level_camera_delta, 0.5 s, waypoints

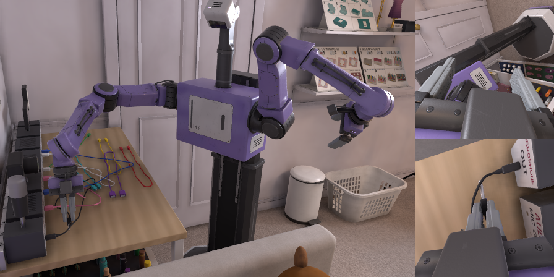R -383 619 902, 11 95 -30, -94 0 -34, 11. L 439 371 1092, -18 67 72, -21 69 -70, 94. Base. Camera 675, 2 36 93, 100 -5 0

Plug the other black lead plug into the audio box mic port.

R498487503499553500489 L500500500 B500500500
